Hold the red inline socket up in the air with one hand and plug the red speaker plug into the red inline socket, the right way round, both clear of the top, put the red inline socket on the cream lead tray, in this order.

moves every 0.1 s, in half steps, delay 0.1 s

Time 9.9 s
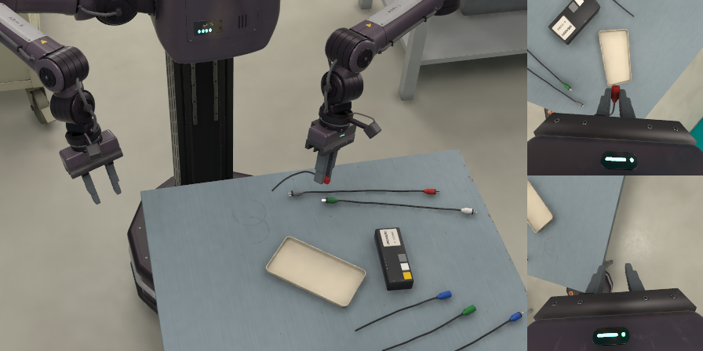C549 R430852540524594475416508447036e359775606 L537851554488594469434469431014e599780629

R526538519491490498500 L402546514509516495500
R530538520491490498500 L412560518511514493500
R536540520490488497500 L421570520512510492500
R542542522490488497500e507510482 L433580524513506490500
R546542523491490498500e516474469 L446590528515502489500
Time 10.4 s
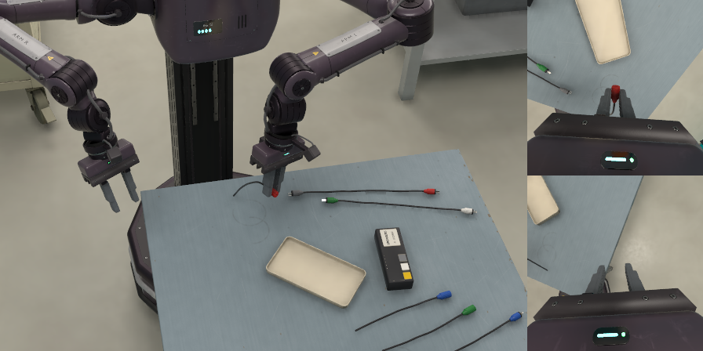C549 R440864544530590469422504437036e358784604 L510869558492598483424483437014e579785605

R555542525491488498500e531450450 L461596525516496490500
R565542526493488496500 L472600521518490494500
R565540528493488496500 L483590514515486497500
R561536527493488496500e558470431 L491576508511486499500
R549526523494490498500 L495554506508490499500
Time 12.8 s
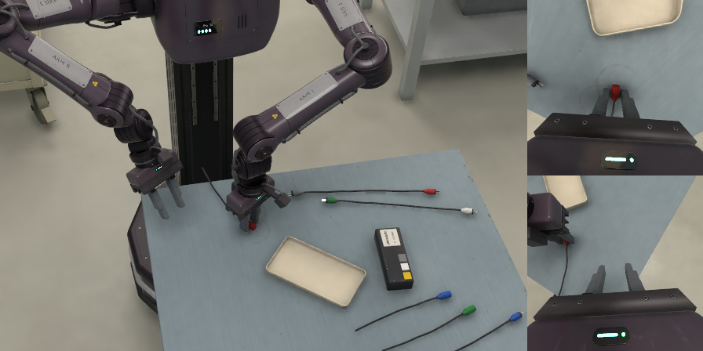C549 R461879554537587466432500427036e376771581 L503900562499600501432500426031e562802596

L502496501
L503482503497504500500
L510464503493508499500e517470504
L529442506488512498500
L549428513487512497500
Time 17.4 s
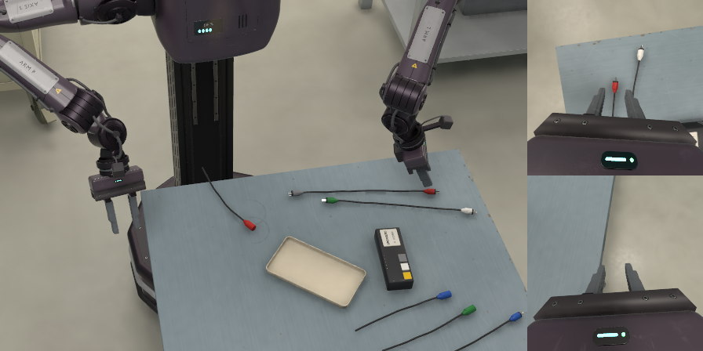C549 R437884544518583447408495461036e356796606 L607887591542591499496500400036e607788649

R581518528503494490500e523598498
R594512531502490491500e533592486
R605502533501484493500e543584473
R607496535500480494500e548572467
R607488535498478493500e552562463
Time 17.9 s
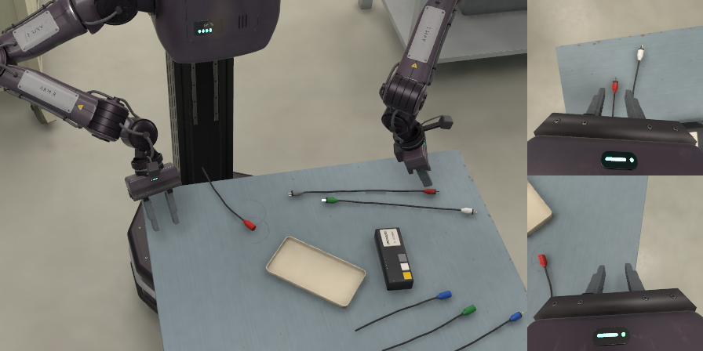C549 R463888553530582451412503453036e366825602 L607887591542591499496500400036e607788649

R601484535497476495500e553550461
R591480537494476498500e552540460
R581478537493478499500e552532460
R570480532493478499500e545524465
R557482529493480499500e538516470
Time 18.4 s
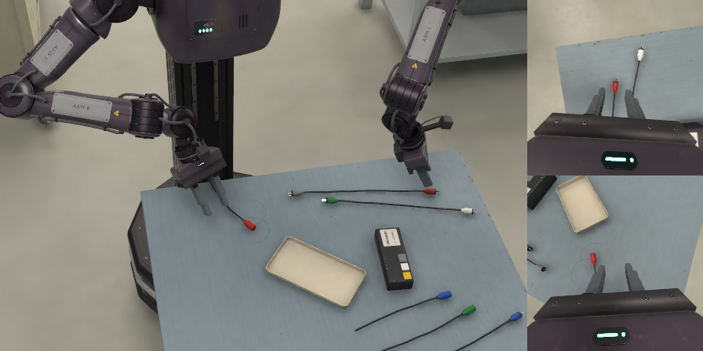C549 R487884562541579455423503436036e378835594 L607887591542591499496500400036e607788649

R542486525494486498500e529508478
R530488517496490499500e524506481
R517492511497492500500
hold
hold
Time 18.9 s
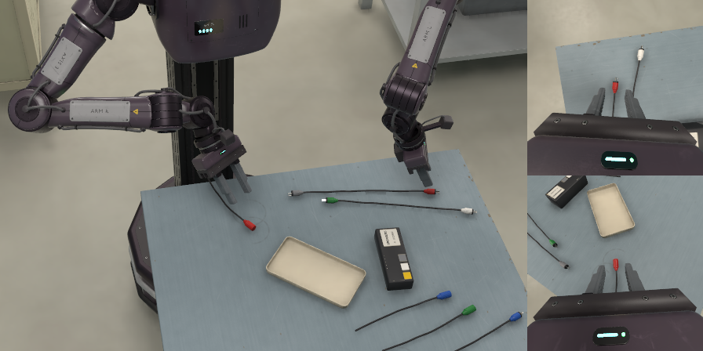C549 R498881567547577456432500427036e386837588 L607887591542591499496500400036e607788649

hold
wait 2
R496500502
hold
hold
R500508500 L499500502
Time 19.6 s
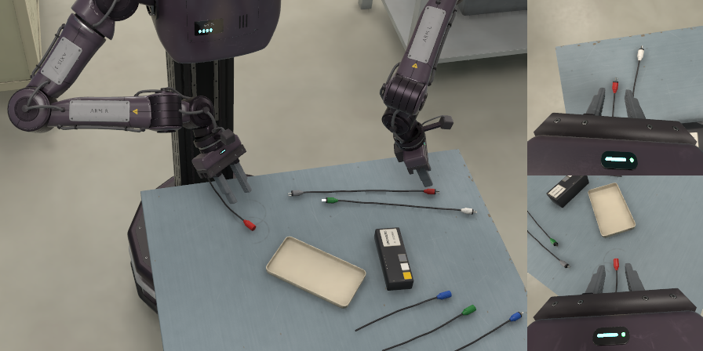C549 R498881567547577456432500426036e385837588 L607887591542591499496500400036e607788649

R503518497 L500504500
R504528493500502500500 L502510501
R505534491 L502514501
R506538492 L503518503
R506538492498502499500 L504522501
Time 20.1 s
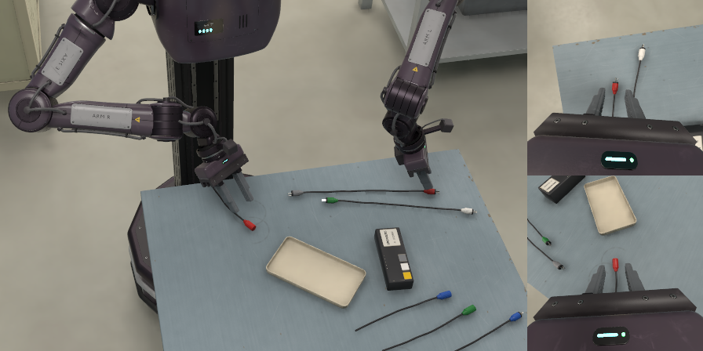C549 R499888565547577456432500427036e385837588 L608890591542591499497500400036e607789648

R506536492 L504526501
R506536492 L504528501
R506530492 L504526501
R504524495 L503522500
R501516498 L502516501
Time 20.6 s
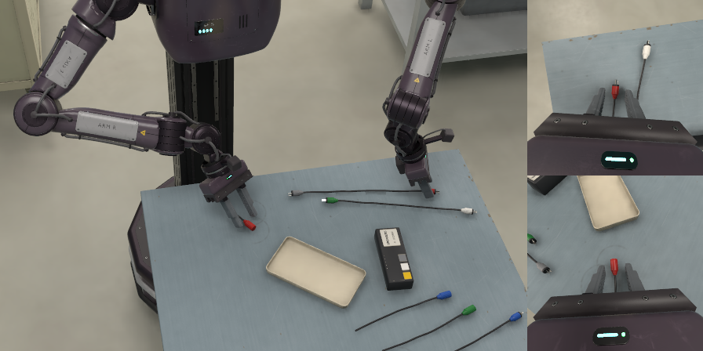C549 R502898563546576455431500428036e387838588 L610898591542591499497500400036e607792646

R500508500 L502508501e501510498
R499504502e505498494 Le500510503
R499500502
hold
hold
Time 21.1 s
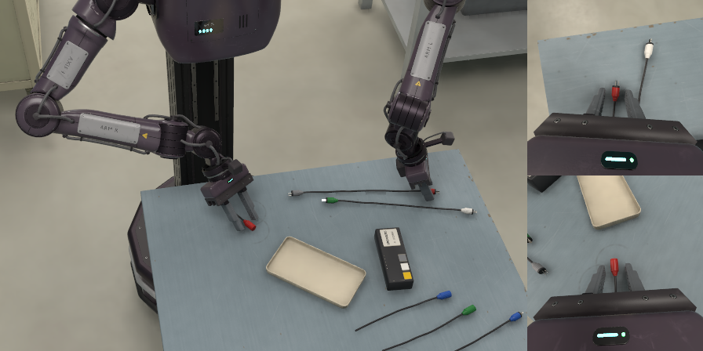C549 R502900562547576455431500428036e388838587 L610900591542591499497500400036e607794646

hold
hold
L494498500
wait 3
R499500502500500500464 L496498502500500500464
hold
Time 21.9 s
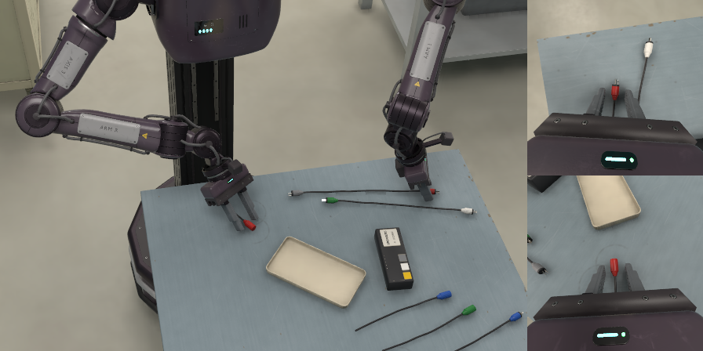C549 R502900562547576455431500428036e388838587 L610900591542591499496500400036e607794646

L499496502
hold
hold
hold
hold
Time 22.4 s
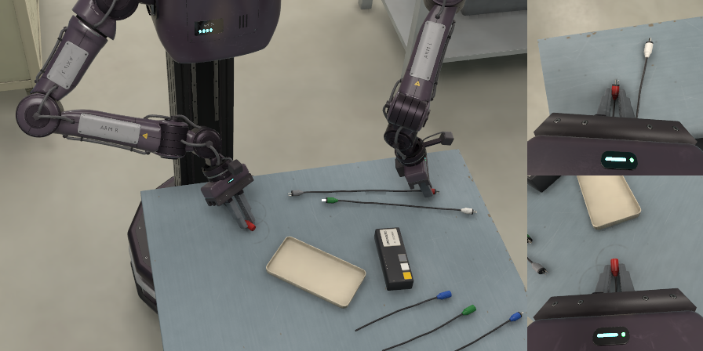C549 R502900562546577456431500428013e388839587 L609900591542591499496500400013e607794646

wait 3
R498480499498500496500 L496482499495500503500
R500460497495496493500 L490460497491502505500
R505438491489490491500 L476440491485508508500
R511428481485482490500 L466430485483514511500
R514440478482474493500 L463440482488520511500
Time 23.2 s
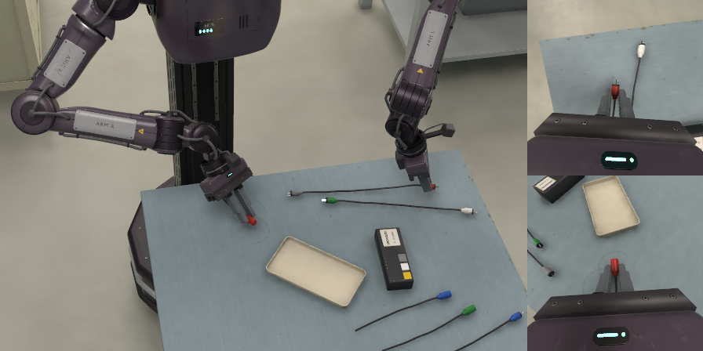C549 R503890560553571454435499424013e385834586 L606890589537592489492491401013e609791658

R515456479481470497500 L464458480495526506500
R517466480482468500500e497474482 L465468479499530504500
R514470480480468502500 L464470480499532504500
R513470482482468503500 L463470482499532504500
R513470482482468503500 L459472484500534503500
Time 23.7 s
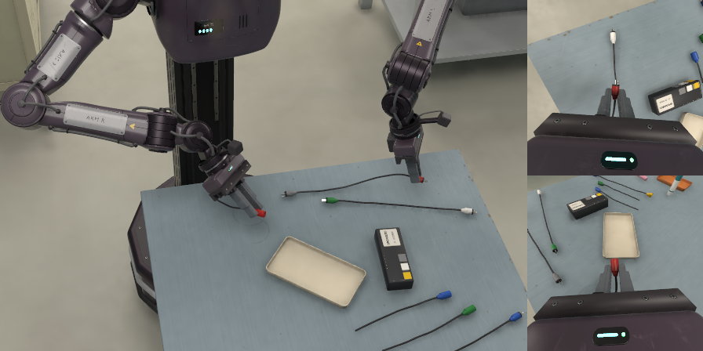C549 R507880555565564459457486411013e383829583 L598880584528593477470486406013e609790662

R511472481482470503500 L457472482499536502500
R510474479482470503500 L456472481499536502500
R510476479482470503500 L454474483500536500500e499488486
R510478479483472504500 L453476481498536499500e499488486
R510478482486474504500 L452478483498538499500e499492486
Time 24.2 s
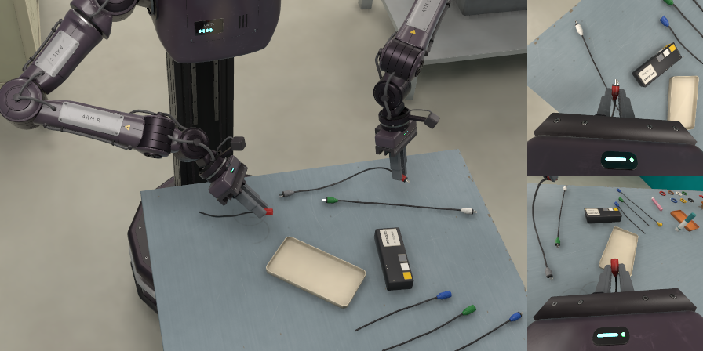C549 R511872549575559470488468406013e384823579 L585872578517594469438486423013e609787661

R508478484486474504500 L452480486500538500500e497490482
R506480484486474504500 L453478484498536499500
R506482484486474504500 L453480484498536499500
R506482484486476504500 L452480486500536497500
R504482485489476504500 L451482487500536497500
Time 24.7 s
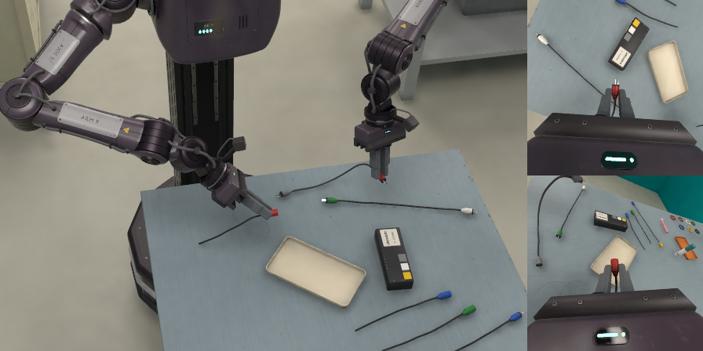C549 R514867543578559481512455411013e386819575 L572867573506593464414486450013e609785657

R504484485489476504500 L451482487497538497500
R504486485489476504500 L451482487497536497500
R503486487492476504500 L452484489498536496500
R502484488492476504500e520478480 L452484489498536496500
R501486490492476504500 L452486489497536497500
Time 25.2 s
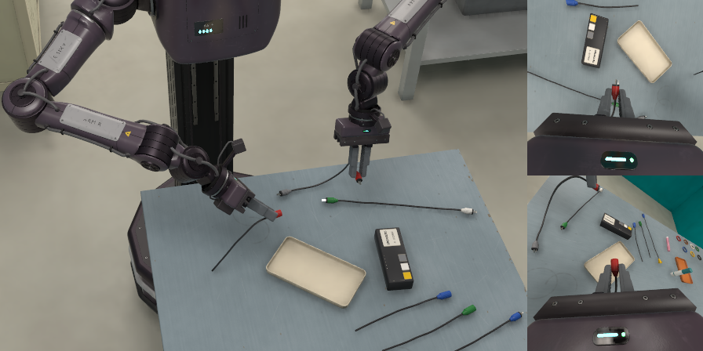C549 R515863540579560493532449420013e390816571 L560863569497593463403489480013e608783652

R502488491493476505500 L452486489497536497500
R501488493495476503500 L451486490497536497500e490484471
R500486494495474503500 L454486490497536497500
R500488497496474505500 L454488490497538497500
R500488500497474503500 L455490491497538497500
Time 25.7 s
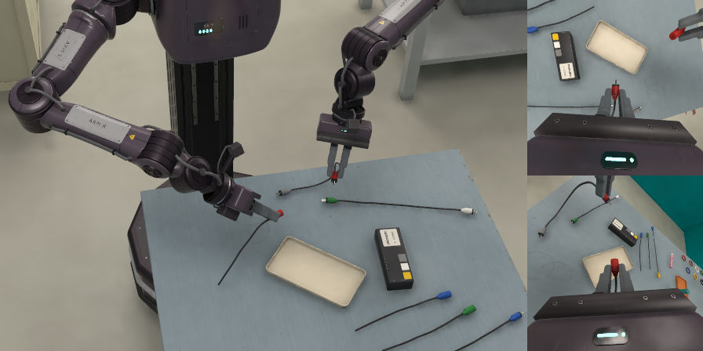C549 R516860537577563507551445434013e395811566 L547860566487592463401492515013e605780645

R499490502499474502500 L457490492497536497500
R500490506500474503500 L457488492496534499500
R502490510502476501500 L456490490496532499500
R506490515502478501500 L459492487497528500500
R507494516500484500500 L467494483499518502500
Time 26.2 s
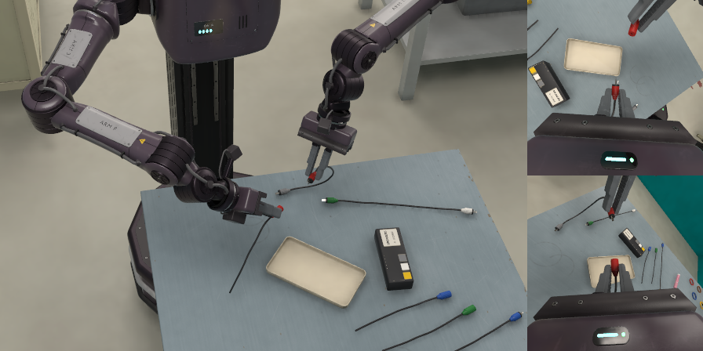C549 R516857537571565527568446450013e405805561 L534857562476591467413495550013e602778636

R510494516498490499500 L477496484
R504498514 L486498491
hold
hold
hold
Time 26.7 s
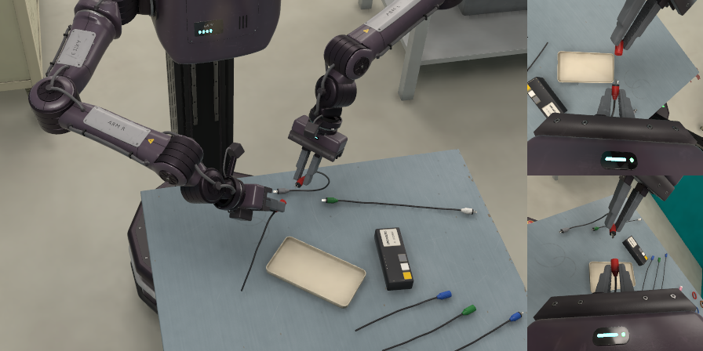C549 R518856540570565532571446455013e406805561 L530857559473591468416494554013e600778633

hold
hold
L500500503
L502500504
hold
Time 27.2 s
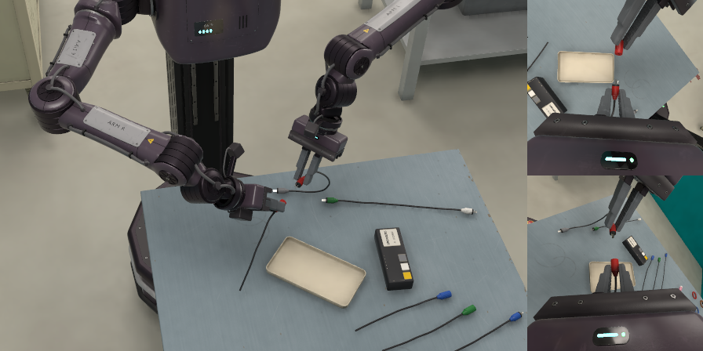C549 R518857540570565531571446455013e406805561 L530857559473591468416494554013e600778633

hold
hold
R499498502501500498500 L495498496
L492498491
R499500502500500500500 L489498485500502503500
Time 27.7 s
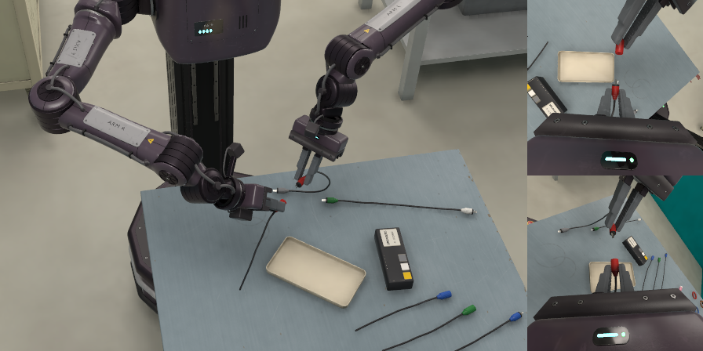C549 R518856540570564532571446454013e406805561 L530857558473591468416494554013e600778632

L486498483500502506500
R500498503 L487498481
L487500484502500504500e487498478
L487500484502500507500e489498483
L487498484502502507500
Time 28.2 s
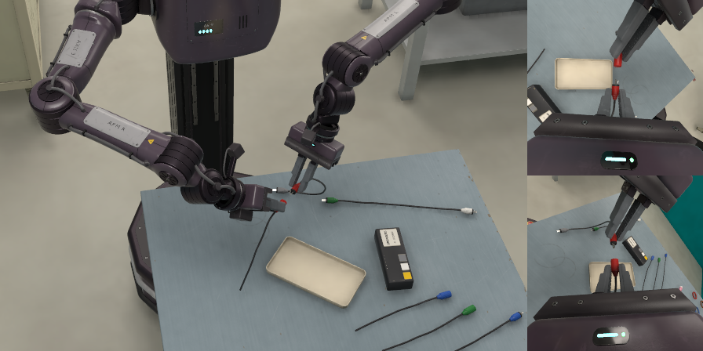C549 R518856540570564532571446454013e406805561 L527857553469590470417490555013e598777628

L489498488503502505500
L491498492502500504500
L494498498500500503500
hold
hold
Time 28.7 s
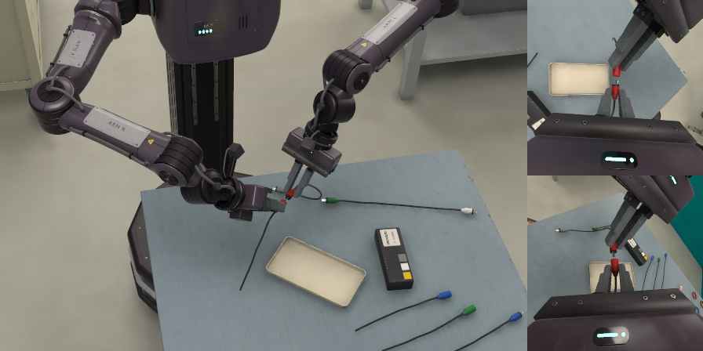C549 R518857540570564532571446454013e406805561 L525857550465589471418486555013e597778626

L500498503
hold
hold
hold
hold
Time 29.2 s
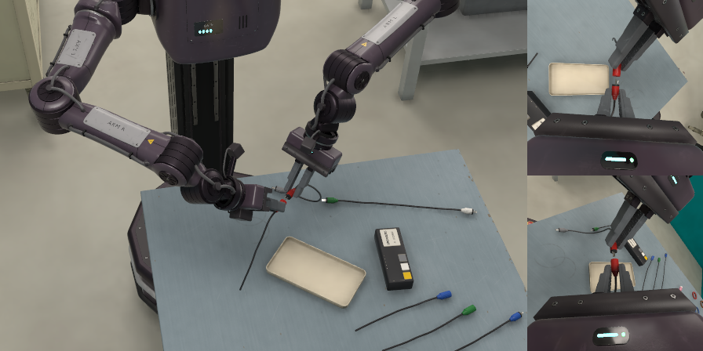C549 R518857540570564532571446454013e406805561 L525857550465589471418486555013e597778626

hold
hold
hold
hold
hold
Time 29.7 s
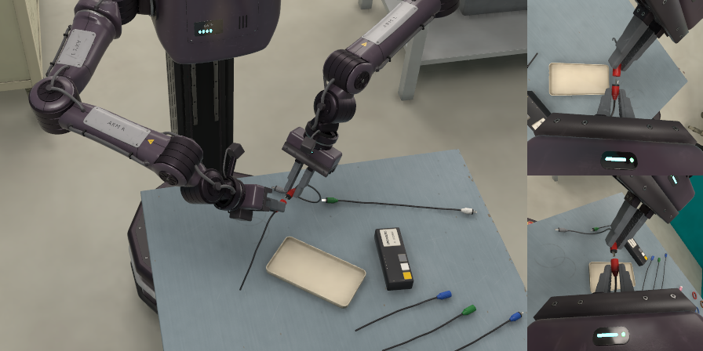C549 R518856540570564532571446454013e406805561 L525857550465589471418486555013e597778626

hold
hold
hold
L497498500503500500500
L496498499504498498500
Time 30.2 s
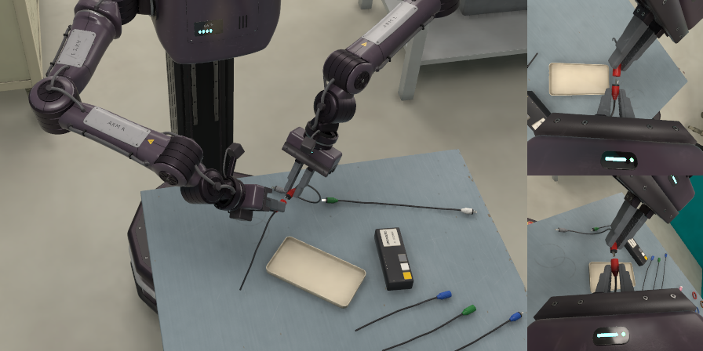C549 R518856540570564532571446454013e406805561 L525857550465589472418486555013e596778625

L495496496
L494498495
L495498496
L495498496
L494498495499500502500
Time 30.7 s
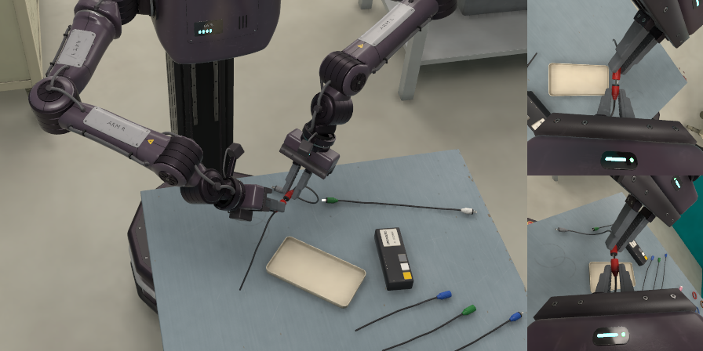C549 R518857540570564532571446454013e406805561 L524857549466590473417485554013e595777623

L492500494
L492498491
L489498488497500503500
L487498487
L486498486496502502500
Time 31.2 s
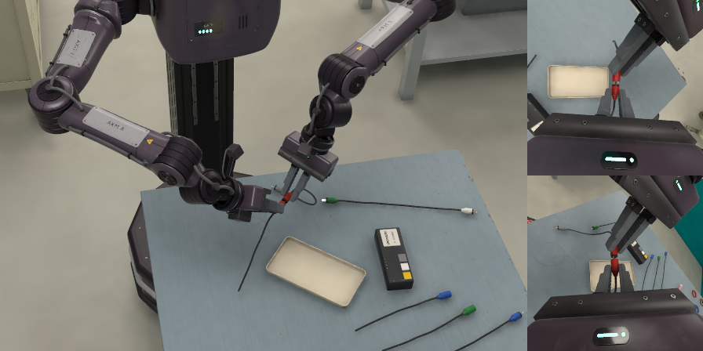C549 R517857539570565531571446454013e406805561 L523857547466590473417485554013e594778622

L486496486
L487496487495500503500
L491496489
hold
hold
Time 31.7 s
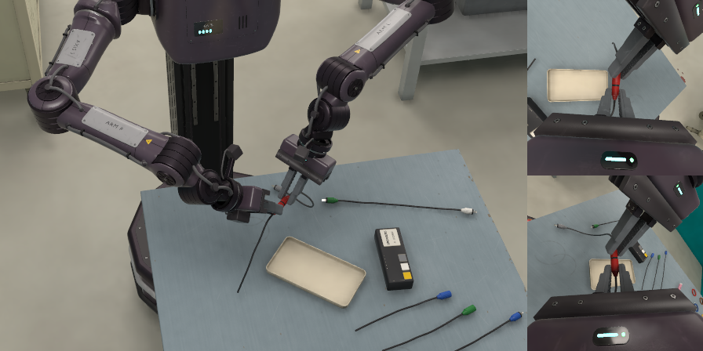C549 R517857538570565530571446454013e406805561 L521857545465590473418485555013e593778621

hold
hold
hold
L494496498
L497496503497498500500
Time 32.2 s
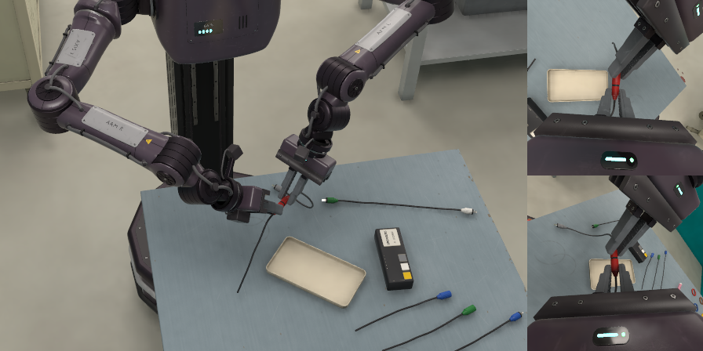C549 R517857538570565530571446454013e406805561 L521857545465590473418485555013e593778621

L502496507
L505496509500500500500
L507498511
L505498509500500500500
hold
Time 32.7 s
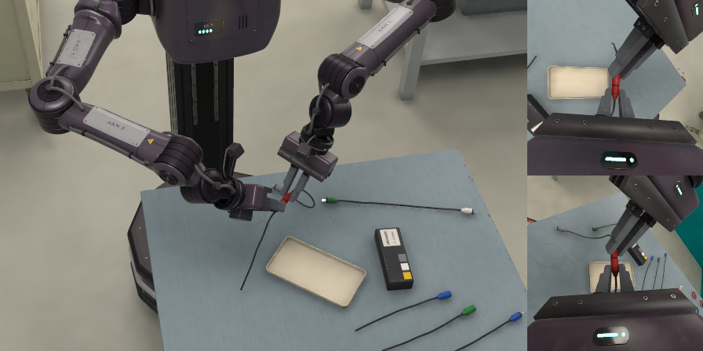C549 R518856540570564532571446454013e406805561 L523857547466590473417485554013e594778622

L500498506
hold
hold
L502498504501500498529
hold
hold
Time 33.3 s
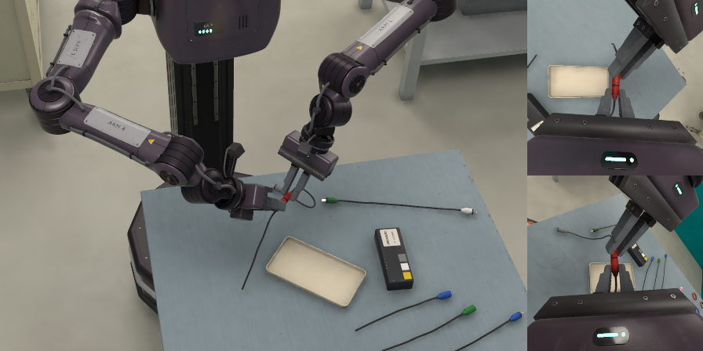C549 R518856540570564532571446454013e407805561 L523857548466590473417485554013e594778622

hold
hold
hold
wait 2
L506484508
R499498502500502500500 L517466514
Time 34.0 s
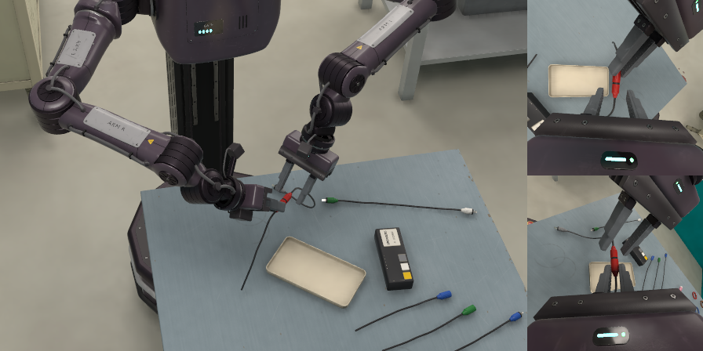C549 R518857540570564532571446454013e406805561 L524855548466590473417485554042e595777623

R500500497502508501500 L535450521
R505504494505518504500 L547444529
R516510500508526506500 L548452527
R526514509512530507500 L543470520
R533522517515532507500 L538482516
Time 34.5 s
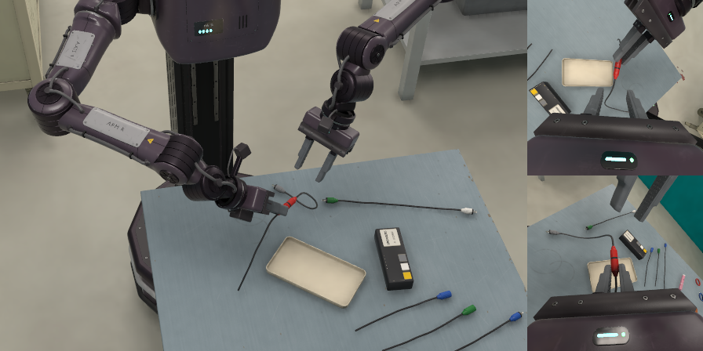C549 R521859540572566523563453439013e406809562 L535843554466590473417485554042e601774635

R536526520516532506500 L532488514
R532530521519532505500 L528490513e507496519
R529532519519532505500 L525492511e507494519
R526536516519530505500 L521494510
R521538512519530503500 L516496508
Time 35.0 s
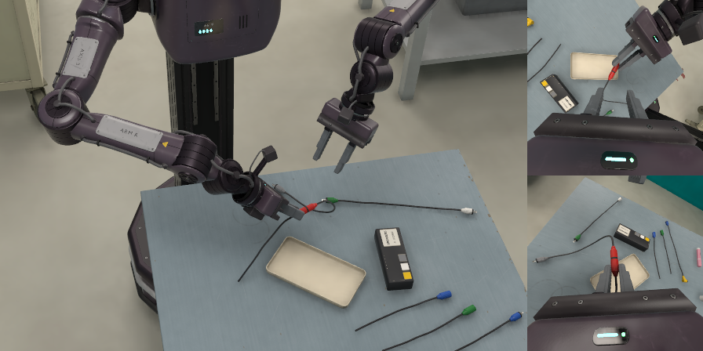C549 R530868544573567513543469415013e410817563 L543841557466590473417485554042e603774642

R515538507517532504500 L516498506500500500500
R513538503519532505500 L512498505
R508540499519532505500 L509498505
R504542493517532504500 L508498506
R502542488516532506500e513518506 L506498505
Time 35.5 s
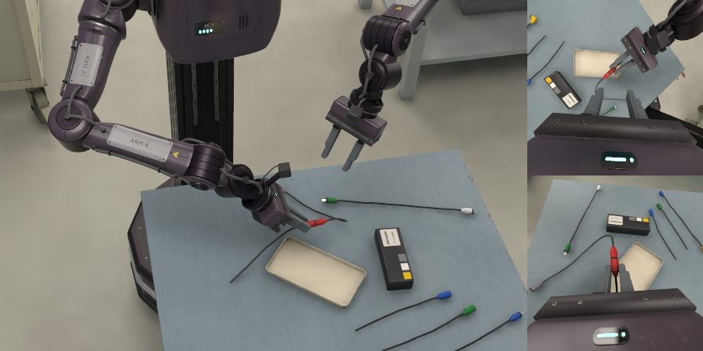C549 R534878545572569504519485403013e412824565 L547841558466590473417485554042e604774644

R500546482515530507500 L505498504
R496558468514528509500 L503500503
R493564455512524510500 L500500503
R492552457508518509500 L500498503
R491534467503512505500
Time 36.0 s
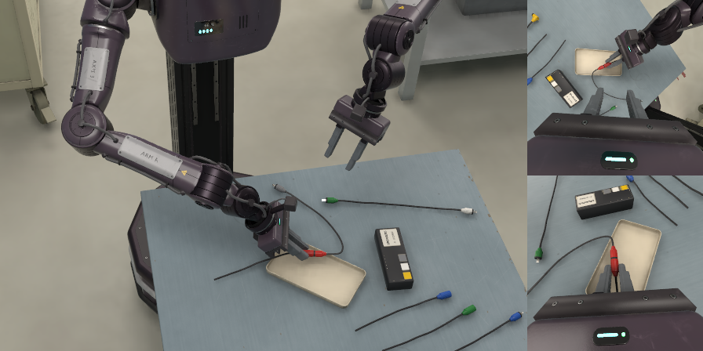C549 R534895535566575495492500400013e419829567 L548841559466590473417485554042e605775645

R492518478500508503500
R495508488500504503500
R497502495
hold
R499498502
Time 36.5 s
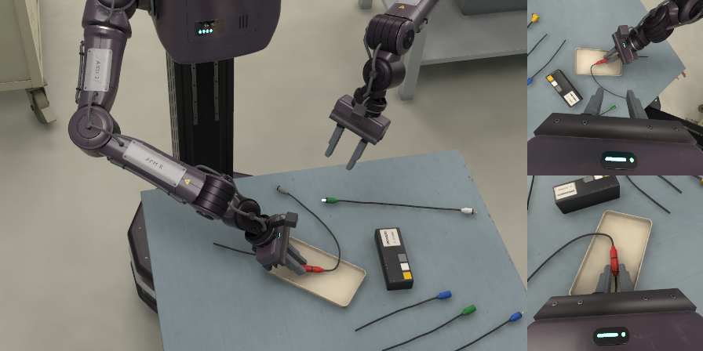C549 R533898531564577493489500401013e421830567 L548841559466590473417485554042e605775645

hold
hold
hold
L496498502
R497496503
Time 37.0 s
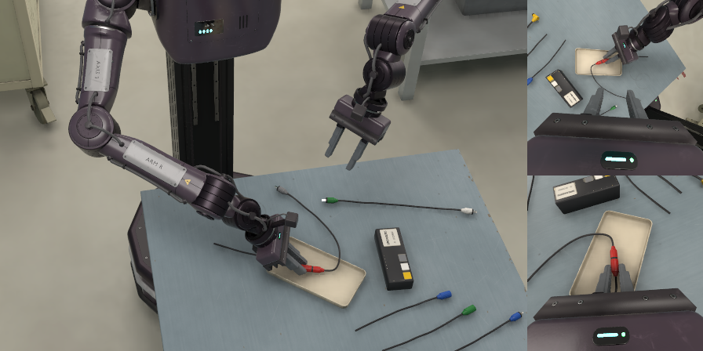C549 R533898531564577493489500401013e421830567 L548841559466590473417485554042e605775645

L496498502
hold
hold
hold
hold
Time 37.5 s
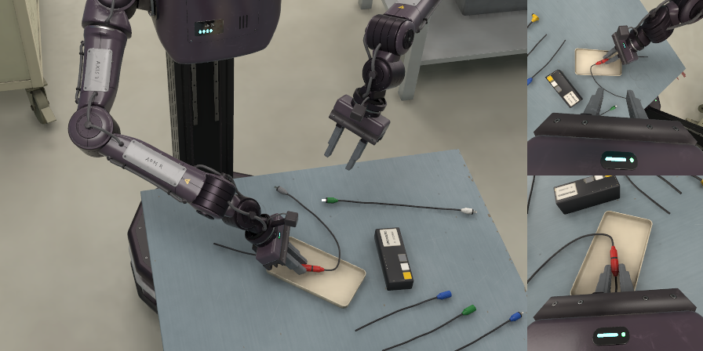C549 R533897531564577493489500401013e421830567 L548841559466590473417485554042e604775645

hold
hold
hold
hold
hold
